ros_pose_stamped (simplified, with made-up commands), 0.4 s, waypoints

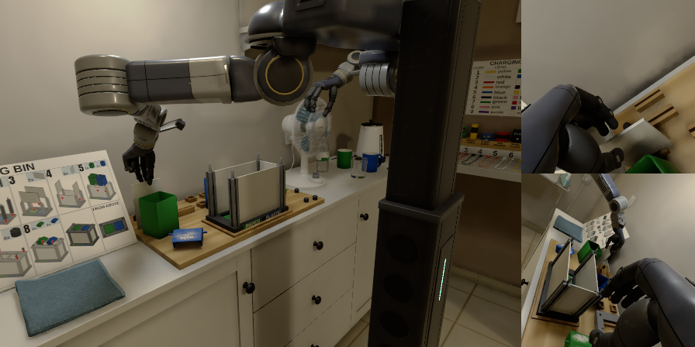R 341 -286 355, 10 29 -95, 30 90 31, 42, tips 15 18 124, 21 75 125, 4 75 125, -12 76 122, -28 78 110. L 603 254 171, 0 0 -100, -100 0 0, 23, tips 15 -28 124, 24 -66 125, 6 -65 125, -10 -41 66, -21 -39 59. Base. Camera -317 658 449, 69 -67 -27, -70 -71 -2
right_pose: {position: {x: 0.3405, y: -0.2855, z: 0.3548}, orientation: {x: 0.157, y: 0.975, z: 0.155, w: 0.025}}
right_gripper: {position: 0.0423}
right_thumb: {thumb_x: 0.0148, thumb_y: 0.0181, thumb_z: 0.1244}
right_index: {index_x: 0.0211, index_y: 0.0754, index_z: 0.1254}
right_middle: {middle_x: 0.0040, middle_y: 0.0754, middle_z: 0.1254}
right_ring: {ring_x: -0.0124, ring_y: 0.0762, ring_z: 0.1215}
right_little: {little_x: -0.0276, little_y: 0.0779, little_z: 0.1096}
left_pose: {position: {x: 0.6026, y: 0.2540, z: 0.1713}, orientation: {x: 0.707, y: -0.708, z: 0.000, w: 0.001}}
left_gripper: {position: 0.0225}
left_thumb: {thumb_x: 0.0149, thumb_y: -0.0278, thumb_z: 0.1240}
left_index: {index_x: 0.0237, index_y: -0.0656, index_z: 0.1250}
left_middle: {middle_x: 0.0064, middle_y: -0.0651, middle_z: 0.1249}
left_ring: {ring_x: -0.0095, ring_y: -0.0405, ring_z: 0.0659}
left_little: {little_x: -0.0213, little_y: -0.0393, little_z: 0.0593}
base: {forward: 0.0000, left: 0.0000, turn_left: 0.000}

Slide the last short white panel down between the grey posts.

right_pose: {position: {x: 0.3406, y: -0.2854, z: 0.3548}, orientation: {x: 0.157, y: 0.975, z: 0.155, w: 0.025}}
right_gripper: {position: 0.0424}
right_thumb: {thumb_x: 0.0145, thumb_y: 0.0180, thumb_z: 0.1245}
right_middle: {middle_x: 0.0040, middle_y: 0.0761, middle_z: 0.1255}
right_ring: {ring_x: -0.0125, ring_y: 0.0760, ring_z: 0.1215}
right_little: {little_x: -0.0275, little_y: 0.0778, little_z: 0.1096}
left_pose: {position: {x: 0.6024, y: 0.2539, z: 0.1477}, orientation: {x: 0.707, y: -0.707, z: 0.001, w: 0.000}}
left_gripper: {position: 0.0221}
left_thumb: {thumb_x: 0.0149, thumb_y: -0.0273, thumb_z: 0.1240}
left_index: {index_x: 0.0232, index_y: -0.0661, index_z: 0.1255}
left_middle: {middle_x: 0.0064, middle_y: -0.0652, middle_z: 0.1248}
left_ring: {ring_x: -0.0096, ring_y: -0.0402, ring_z: 0.0652}
left_little: {little_x: -0.0211, little_y: -0.0393, little_z: 0.0591}
base: {forward: 0.0001, left: -0.0001, turn_left: 0.000}
